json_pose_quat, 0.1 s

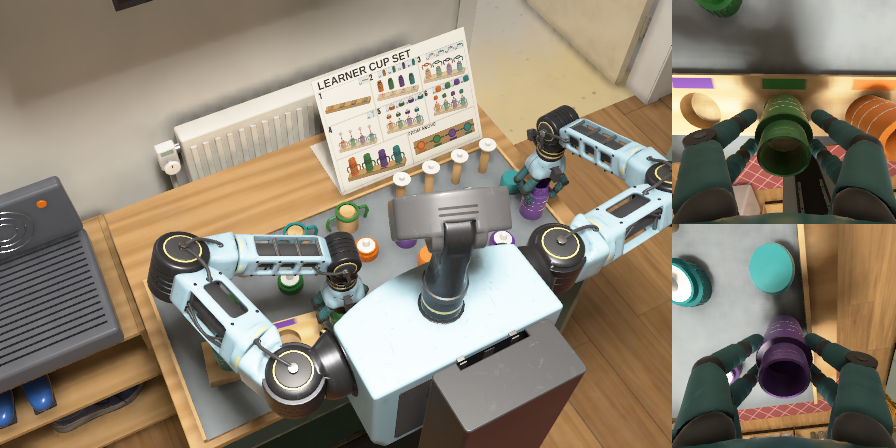R 384 -512 91, 0 0 -100, -17 -99 0, 41, tips 18 -28 131, 19 29 131, -19 28 131, -19 -28 131. L 301 43 93, 0 0 -100, -17 -99 0, 56, tips 19 36 131, 19 -36 131, -19 -36 131, -19 35 131. Base. Camera -357 349 1403, 54 -24 -81, -45 -89 -3
{"right": {"position": [0.384, -0.512, 0.091], "rotation": [0.002, 0.996, -0.086, 0.000], "gripper": 0.041, "thumb": [0.018, -0.028, 0.131], "index": [0.019, 0.029, 0.131], "middle": [-0.019, 0.028, 0.131], "ring": [-0.019, -0.028, 0.131]}, "left": {"position": [0.301, 0.043, 0.093], "rotation": [0.001, 0.997, -0.083, 0.001], "gripper": 0.056, "thumb": [0.019, 0.036, 0.131], "index": [0.019, -0.036, 0.131], "middle": [-0.019, -0.036, 0.131], "ring": [-0.019, 0.035, 0.131]}, "base": [0.000, 0.000, 0.000]}

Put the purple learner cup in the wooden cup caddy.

{"right": {"gripper": 0.025, "thumb": [0.018, -0.013, 0.126], "index": [0.019, 0.005, 0.123], "middle": [-0.019, 0.005, 0.123], "ring": [-0.019, -0.005, 0.123]}, "left": {"gripper": 0.060, "thumb": [0.019, 0.038, 0.131], "index": [0.019, -0.039, 0.131], "middle": [-0.019, -0.038, 0.131], "ring": [-0.019, 0.039, 0.131]}}
